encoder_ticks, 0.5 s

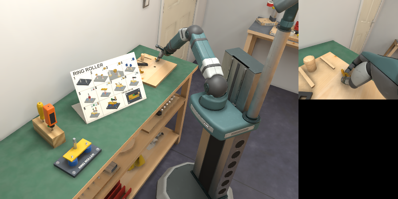R joints 97 60 76 0 43, 5 -736 33, 38 -28 -88, -64 -77 -3, 5, tips 15 33 124, 15 61 125, 7 44 67. Torso joints 670. Base. Camera 916 920 1133, -37 -70 -62, -91 42 7
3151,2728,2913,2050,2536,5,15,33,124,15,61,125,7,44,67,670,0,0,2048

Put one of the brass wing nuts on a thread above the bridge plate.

3110,2555,3162,1974,2536,0,15,37,123,16,58,124,6,44,67,670,0,0,2048
